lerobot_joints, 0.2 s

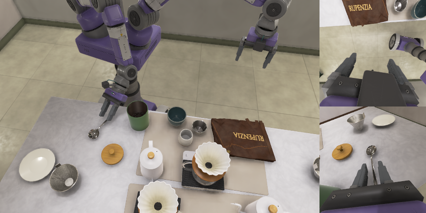R joints -65 78 -15 98 -94 46 -26, 445 173 39, 81 -12 -57, -15 -99 0, 32. L joints 70 16 -12 69 0 76 -81, 111 679 280, 0 0 -100, 0 -100 0, 94. Torso joints 301. Camera 841 607 855, -54 -23 -81, -40 92 0
{"right_j1.pos": -65.5, "right_j2.pos": 78.3, "right_j3.pos": -14.9, "right_j4.pos": 98.0, "right_j5.pos": -94.3, "right_j6.pos": 45.7, "right_j7.pos": -26.4, "right_grip.pos": 34, "left_j1.pos": 69.8, "left_j2.pos": 15.8, "left_j3.pos": -12.3, "left_j4.pos": 69.0, "left_j5.pos": 0.3, "left_j6.pos": 75.7, "left_j7.pos": -81.1, "left_grip.pos": 100, "t1.pos": 300.6}

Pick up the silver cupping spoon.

{"right_j1.pos": -65.5, "right_j2.pos": 79.2, "right_j3.pos": -14.7, "right_j4.pos": 97.6, "right_j5.pos": -94.2, "right_j6.pos": 45.9, "right_j7.pos": -25.8, "right_grip.pos": 30, "left_j1.pos": 69.8, "left_j2.pos": 15.8, "left_j3.pos": -12.3, "left_j4.pos": 69.0, "left_j5.pos": 0.3, "left_j6.pos": 75.7, "left_j7.pos": -81.1, "left_grip.pos": 100, "t1.pos": 300.6}
